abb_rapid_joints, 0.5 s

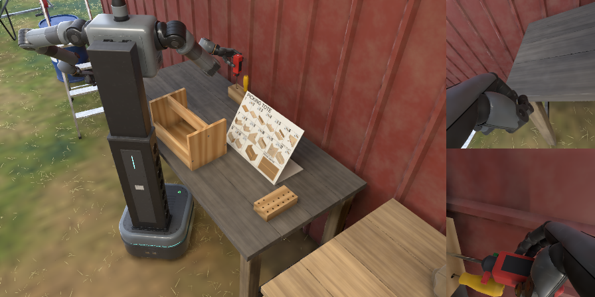R joints 24 32 -33 70 -21 -104 42, 525 -464 1005, -57 -64 -52, 74 -68 3, 35, tips 3 20 122, 26 70 125, 6 73 125, -15 76 121. L joints 5 83 -47 95 125 -19 -42, 414 419 875, -9 -23 -97, -94 34 1, 0, tips 37 -63 103, 25 -43 64, 6 -41 65, -13 -38 59. Torso joints 836. Base. Camera -1440 -613 2048, 75 9 -66, 11 -99 -1
T_ROB_R: MoveAbsJ [24.0,32.1,-32.7,69.7,-21.0,-104.3,42.2], vmax, fine, tool0;
T_ROB_R: g_MoveTo 35.0;
T_ROB_R: Set_thumb [2.6,19.7,121.5];
T_ROB_R: Set_index [25.6,69.7,124.7];
T_ROB_R: Set_middle [5.6,72.7,124.6];
T_ROB_R: Set_ring [-15.2,75.8,121.1];
T_ROB_L: MoveAbsJ [5.1,82.7,-47.2,95.2,124.5,-18.5,-41.9], vmax, fine, tool0;
T_ROB_L: g_MoveTo 0.0;
T_ROB_L: Set_thumb [37.4,-62.9,102.7];
T_ROB_L: Set_index [24.8,-42.8,63.7];
T_ROB_L: Set_middle [5.6,-40.6,64.6];
T_ROB_L: Set_ring [-13.0,-37.8,59.3];
Set_torso [835.9];
Set_base [0.0,0.0,0.0];

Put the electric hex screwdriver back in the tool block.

T_ROB_R: MoveAbsJ [24.3,32.0,-32.8,68.7,-20.9,-103.7,42.4], vmax, fine, tool0;
T_ROB_R: g_MoveTo 20.3;
T_ROB_R: Set_thumb [9.9,50.3,113.8];
T_ROB_R: Set_index [24.7,52.8,119.9];
T_ROB_R: Set_middle [5.6,61.8,121.4];
T_ROB_R: Set_ring [-14.1,71.9,120.6];
T_ROB_L: MoveAbsJ [5.0,82.6,-47.0,95.2,124.6,-18.6,-42.1], vmax, fine, tool0;
T_ROB_L: g_MoveTo 0.6;
T_ROB_L: Set_thumb [36.7,-64.9,101.4];
T_ROB_L: Set_index [24.9,-42.4,64.3];
T_ROB_L: Set_middle [5.6,-40.8,64.2];
T_ROB_L: Set_ring [-12.8,-37.9,59.3];
Set_base [0.1,0.0,0.0];
